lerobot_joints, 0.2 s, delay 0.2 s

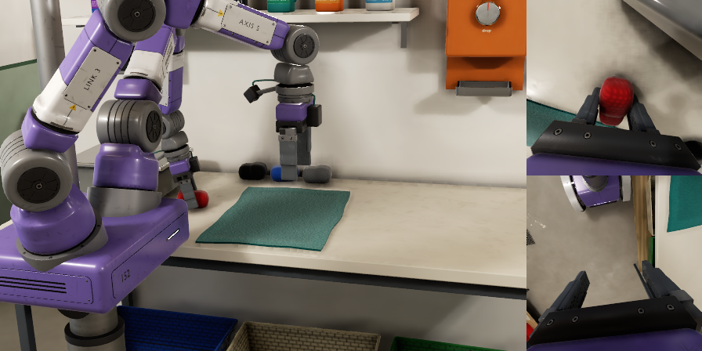R joints -37 38 -1 88 -17 67 44, 424 66 1120, 0 0 -100, 0 100 0, 94. L joints 90 22 -13 128 69 24 -149, 16 515 881, 23 8 -97, -31 95 0, 47. Torso joints 282. Camera 749 -1166 1469, -29 92 -28, 96 29 -3
{"right_j1.pos": -36.8, "right_j2.pos": 37.7, "right_j3.pos": -1.0, "right_j4.pos": 87.8, "right_j5.pos": -16.8, "right_j6.pos": 67.5, "right_j7.pos": 44.2, "right_grip.pos": 100, "left_j1.pos": 89.6, "left_j2.pos": 21.5, "left_j3.pos": -13.4, "left_j4.pos": 127.9, "left_j5.pos": 69.4, "left_j6.pos": 24.2, "left_j7.pos": -148.8, "left_grip.pos": 50, "t1.pos": 282.0}

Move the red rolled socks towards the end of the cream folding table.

{"right_j1.pos": -36.8, "right_j2.pos": 37.7, "right_j3.pos": -1.0, "right_j4.pos": 87.7, "right_j5.pos": -16.8, "right_j6.pos": 67.5, "right_j7.pos": 44.1, "right_grip.pos": 100, "left_j1.pos": 88.9, "left_j2.pos": 20.4, "left_j3.pos": -13.9, "left_j4.pos": 128.4, "left_j5.pos": 68.1, "left_j6.pos": 24.3, "left_j7.pos": -147.4, "left_grip.pos": 39, "t1.pos": 281.9}
